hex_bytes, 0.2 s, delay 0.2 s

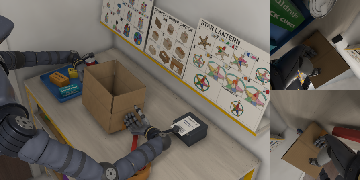R -1 1042 1156, -50 -44 75, -30 90 33, 53, tips 15 13 124, 21 82 125, 4 81 125, -13 80 122, -28 83 109. L -191 1042 1419, 55 -44 -70, -22 -89 39, 52, tips 15 -13 124, 21 -80 126, 3 -81 125, -12 -81 122, -28 -83 109. Base. Camera 1993, 0 62 78, 100 0 0

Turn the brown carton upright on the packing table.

8068227D980080880968C80080080080080080080080080080080080080080080080A7D17DE80080080069280080080080080080080D80C7FF800800800800800800800800800
